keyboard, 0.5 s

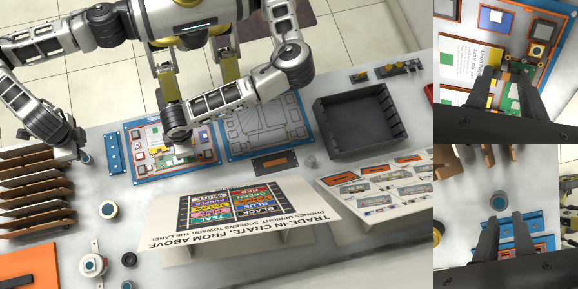R -386 903 263, 0 100 0, -24 0 97, 18. L -112 961 286, 0 100 0, 24 0 -97, 33. Base. Camera 989, -2 96 29, 100 2 0

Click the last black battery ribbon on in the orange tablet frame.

L> f4 w3 x4
